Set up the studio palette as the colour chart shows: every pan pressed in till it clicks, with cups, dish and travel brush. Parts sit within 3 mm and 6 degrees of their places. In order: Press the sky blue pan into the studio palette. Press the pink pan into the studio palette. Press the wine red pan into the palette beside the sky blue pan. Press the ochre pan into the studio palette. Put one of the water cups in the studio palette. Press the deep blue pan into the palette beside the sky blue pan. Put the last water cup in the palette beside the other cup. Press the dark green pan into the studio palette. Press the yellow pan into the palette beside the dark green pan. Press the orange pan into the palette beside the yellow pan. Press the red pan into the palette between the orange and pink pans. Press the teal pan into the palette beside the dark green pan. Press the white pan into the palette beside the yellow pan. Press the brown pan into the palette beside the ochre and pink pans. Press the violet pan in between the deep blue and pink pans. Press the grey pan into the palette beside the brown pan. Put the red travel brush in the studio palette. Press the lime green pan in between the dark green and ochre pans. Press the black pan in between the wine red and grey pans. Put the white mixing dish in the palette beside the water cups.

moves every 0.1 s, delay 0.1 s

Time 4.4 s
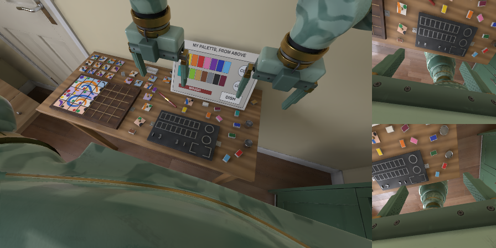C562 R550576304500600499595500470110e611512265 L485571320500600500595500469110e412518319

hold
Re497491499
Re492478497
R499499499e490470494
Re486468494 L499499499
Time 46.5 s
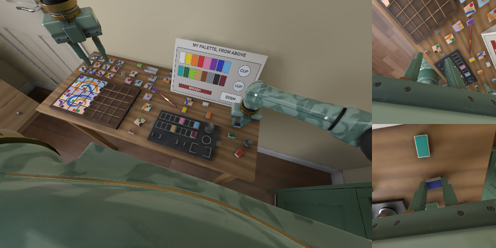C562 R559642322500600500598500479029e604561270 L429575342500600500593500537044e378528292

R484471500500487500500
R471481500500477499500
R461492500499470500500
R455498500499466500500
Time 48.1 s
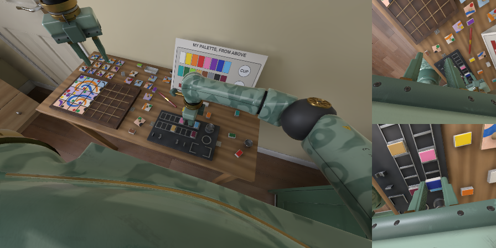C562 R506636322500600499530500595029e565565284 L429575343500600500593500537044e378528292

hold
R500500499
hold
hold
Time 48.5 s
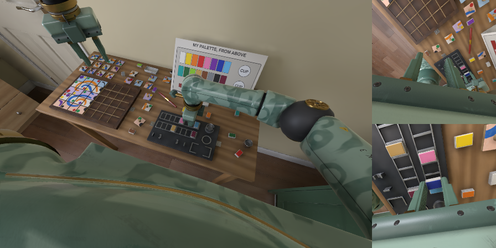C562 R506637322500600500530500595029e565566284 L429575343500600500593500537044e378528292

R500505500
R500511500
R500512499
R500511499
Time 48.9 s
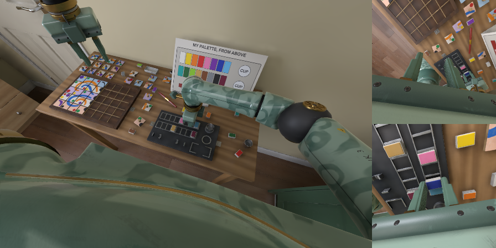C562 R506641322500600500530500595029e564568283 L429575343500600500593500537044e378528292

R500510499
R500509500
R500504500
R500498500
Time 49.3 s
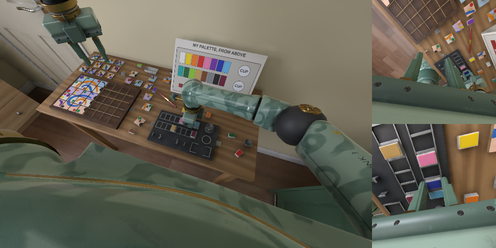C562 R505642322500600501530499595029e563569283 L429575343500600500593500537044e378529293

R500497499
hold
hold
hold
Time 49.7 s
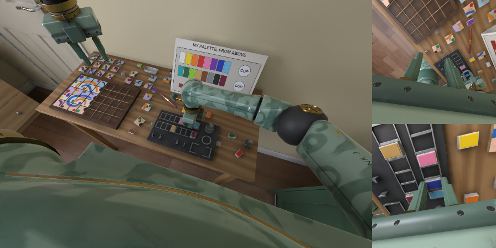C562 R505642322500600500530500595029e564569282 L429575342500600500593500537044e378528292

R500497500500500500510
R500497500500500500508
hold
hold
